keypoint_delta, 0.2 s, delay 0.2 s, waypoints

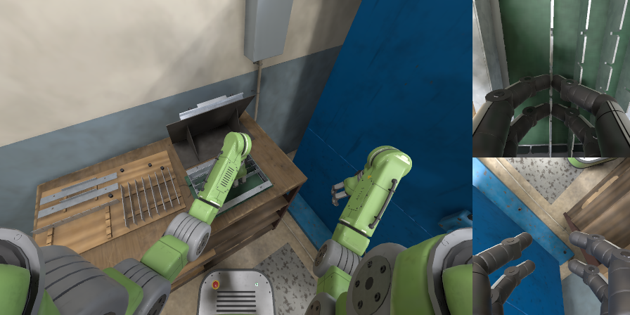R 418 657 287, 0 100 0, -97 0 22, 40, tips 18 -28 146, 18 28 147, -18 28 147, -18 -28 147. L -2 711 403, -3 100 3, -48 -4 88, 0, tips 19 5 146, 18 -6 146, -18 -6 146, -18 6 145. Base. Head 0 53. Camera 765, 0 80 60, 100 0 0

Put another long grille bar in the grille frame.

R500500500504500499495499500t500500501i500500500m500500500r500500500 L501509501498499497498499497t500472481i500541466m500540469r500463473 B500500500 E499500
